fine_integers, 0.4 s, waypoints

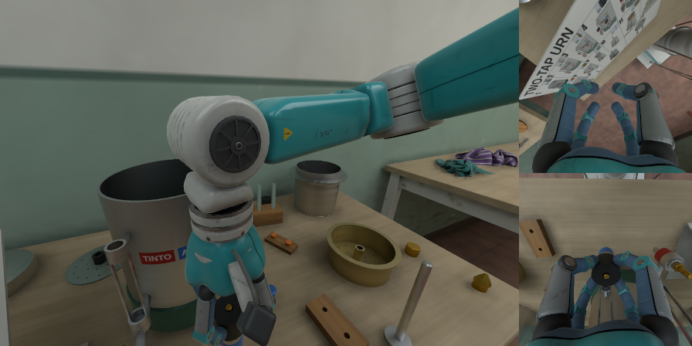R 316 -100 150, 0 0 -100, 79 61 0, 34, tips 0 -23 123, 24 0 123, 0 24 123, -23 0 123. L 354 353 332, 0 -1 -100, -10 -100 1, 30, tips 0 22 123, 22 0 123, 0 -22 123, -22 0 123. Base. Camera 156 -47 395, 80 -48 -35, -51 -86 0
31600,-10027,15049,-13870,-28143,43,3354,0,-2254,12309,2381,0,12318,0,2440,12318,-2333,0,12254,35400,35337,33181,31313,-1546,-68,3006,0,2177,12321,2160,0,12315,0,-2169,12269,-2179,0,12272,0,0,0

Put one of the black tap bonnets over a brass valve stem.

31666,-9979,14413,-14040,-28068,10,1887,0,-1242,11903,958,0,11787,200,940,11718,-1022,0,11744,35390,35337,33185,31266,-1784,-16,3039,0,2222,12273,2169,0,12311,0,-2188,12301,-2136,0,12311,4,-1,-6
